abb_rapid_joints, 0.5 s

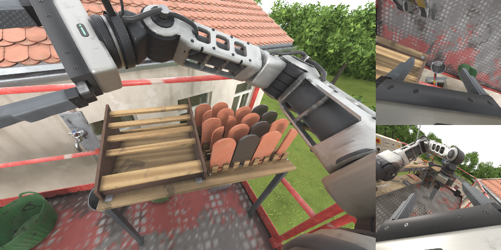R joints 98 28 -75 107 -28 32 -86, 322 124 561, -26 96 -10, 73 27 63, 110. L joints 2 118 23 120 127 -95 37, 302 321 433, 0 0 -100, 0 100 0, 110. Torso joints 472. Base. Head -21 37. Camera 121 -30 590, 75 -28 -61, -35 -94 0
T_ROB_R: MoveAbsJ [97.9,28.2,-74.7,107.4,-28.5,31.8,-85.9], vmax, fine, tool0;
T_ROB_R: g_MoveTo 110.0;
T_ROB_L: MoveAbsJ [2.0,118.5,22.6,120.1,126.9,-94.6,37.0], vmax, fine, tool0;
T_ROB_L: g_MoveTo 110.0;
Set_torso [471.6];
Set_base [0.0,0.0,0.0];
Set_head [-20.5,37.3];

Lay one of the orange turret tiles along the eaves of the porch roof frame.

T_ROB_R: MoveAbsJ [83.7,34.1,-67.4,112.4,-15.6,-4.3,-78.1], vmax, fine, tool0;
T_ROB_L: MoveAbsJ [1.9,118.4,22.5,120.3,126.7,-94.4,37.1], vmax, fine, tool0;
Set_torso [473.3];
Set_base [-0.1,0.0,0.0];
